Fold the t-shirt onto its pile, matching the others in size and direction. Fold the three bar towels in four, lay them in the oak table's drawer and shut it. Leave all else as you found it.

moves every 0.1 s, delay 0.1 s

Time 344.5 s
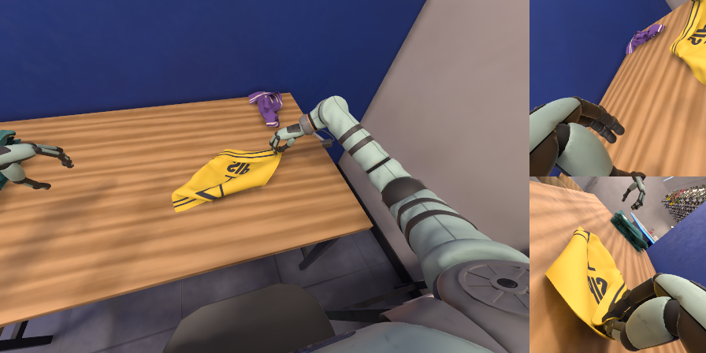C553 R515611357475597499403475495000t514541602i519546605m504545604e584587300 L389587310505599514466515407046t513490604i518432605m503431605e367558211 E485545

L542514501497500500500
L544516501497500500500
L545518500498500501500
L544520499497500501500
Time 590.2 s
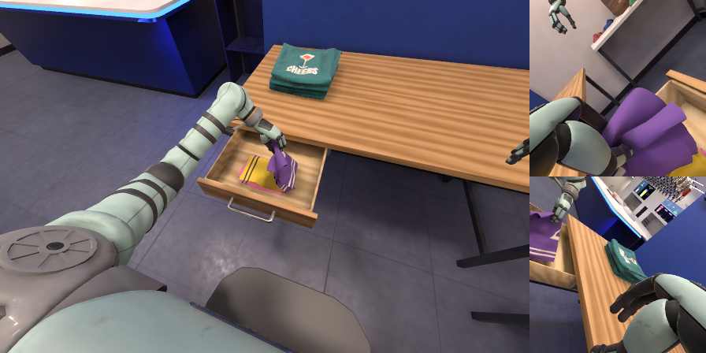C556 R616571295490597522456476586038t513514605i518565605m503565605e629564200 L500614350516598492407518533000t516462602i513450605m504453605e431591306 E520548

L481513507501500499500
L483511506501500499500
L486510504501500499500
L489508503
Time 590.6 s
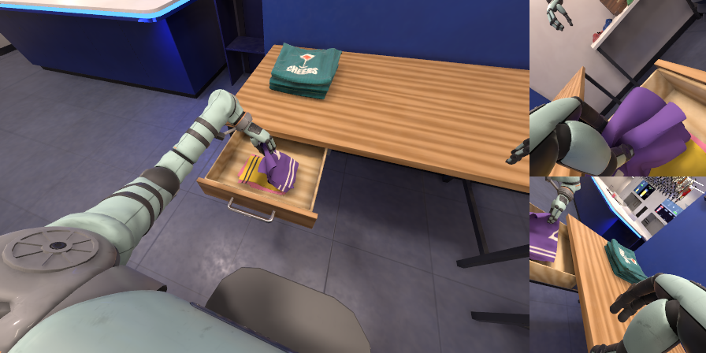C556 R616571295490597522456476586038t513514605i518565605m503565605e629564200 L493620352518598493408519534000t516462602i513450605m504453605e429592304 E520548

L493504502501499500500
hold
hold
hold
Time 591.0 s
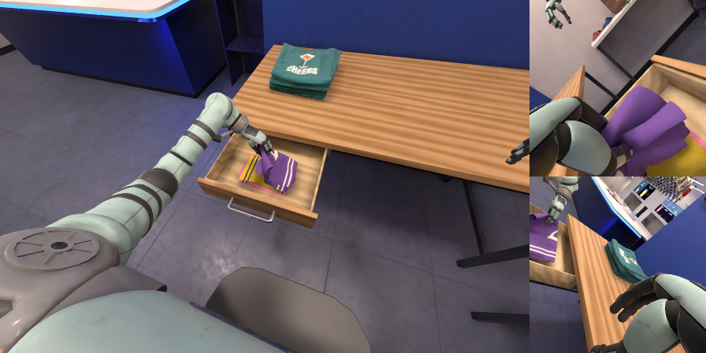C556 R616571295490597522456476587038t513514605i518565605m503565605e629564200 L492621353518598494408519533000t516462602i513450605m504453605e428593304 E520548

hold
hold
hold
hold
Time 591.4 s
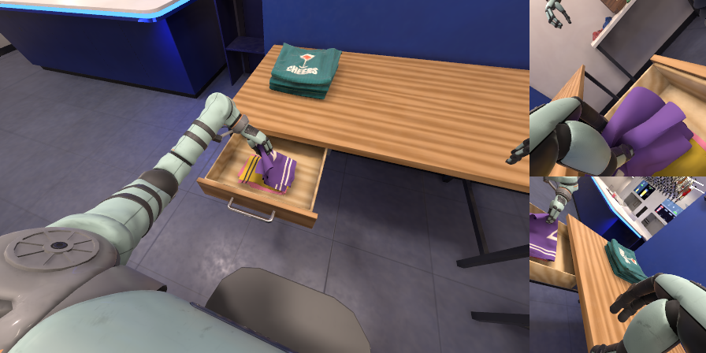C556 R616571295490597522456476587038t513514605i518565605m503565605e629564200 L492621353518598494408519533000t516462602i513450605m504453605e428593304 E520548

hold
hold
hold
hold
